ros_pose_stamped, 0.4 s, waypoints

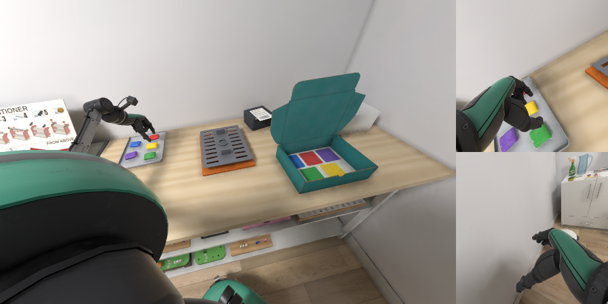R 354 -407 100, 65 -40 -64, -53 -85 -1, 96, tips 15 -12 123, 21 106 124, 4 106 125, -13 107 122, -28 104 102. L 346 708 90, 14 -24 -96, -72 -69 7, 34, tips 15 -13 125, 15 -80 126, 6 -44 75, -10 -40 66, -21 -39 60. Base. Head 38 36. Camera 128 54 472, 55 49 -67, 61 -79 -8
right_pose: {position: {x: 0.3535, y: -0.4068, z: 0.1001}, orientation: {x: 0.872, y: -0.249, z: 0.407, w: 0.113}}
right_gripper: {position: 0.0960}
right_thumb: {thumb_x: 0.0149, thumb_y: -0.0120, thumb_z: 0.1231}
right_index: {index_x: 0.0211, index_y: 0.1056, index_z: 0.1242}
right_middle: {middle_x: 0.0039, middle_y: 0.1063, middle_z: 0.1253}
right_ring: {ring_x: -0.0126, ring_y: 0.1067, ring_z: 0.1216}
right_little: {little_x: -0.0281, little_y: 0.1044, little_z: 0.1022}
left_pose: {position: {x: 0.3461, y: 0.7081, z: 0.0902}, orientation: {x: 0.912, y: -0.386, z: 0.113, w: 0.084}}
left_gripper: {position: 0.0340}
left_thumb: {thumb_x: 0.0152, thumb_y: -0.0130, thumb_z: 0.1246}
left_index: {index_x: 0.0150, index_y: -0.0801, index_z: 0.1255}
left_middle: {middle_x: 0.0060, middle_y: -0.0438, middle_z: 0.0746}
left_ring: {ring_x: -0.0099, ring_y: -0.0402, ring_z: 0.0660}
left_little: {little_x: -0.0208, little_y: -0.0392, little_z: 0.0597}
base: {forward: 0.0000, left: 0.0000, turn_left: 0.000}
head: {pan: 0.657, tilt: 0.628}

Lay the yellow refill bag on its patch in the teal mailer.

right_pose: {position: {x: 0.3537, y: -0.4069, z: 0.1000}, orientation: {x: 0.871, y: -0.249, z: 0.407, w: 0.113}}
left_pose: {position: {x: 0.3371, y: 0.7463, z: 0.0686}, orientation: {x: 0.922, y: -0.379, z: 0.067, w: 0.035}}
left_gripper: {position: 0.0339}
left_thumb: {thumb_x: 0.0152, thumb_y: -0.0128, thumb_z: 0.1246}
left_index: {index_x: 0.0149, index_y: -0.0803, index_z: 0.1255}
left_middle: {middle_x: 0.0060, middle_y: -0.0438, middle_z: 0.0741}
left_ring: {ring_x: -0.0107, ring_y: -0.0404, ring_z: 0.0661}
left_little: {little_x: -0.0204, little_y: -0.0392, little_z: 0.0598}
base: {forward: 0.0001, left: 0.0001, turn_left: -0.001}
head: {pan: 0.655, tilt: 0.629}
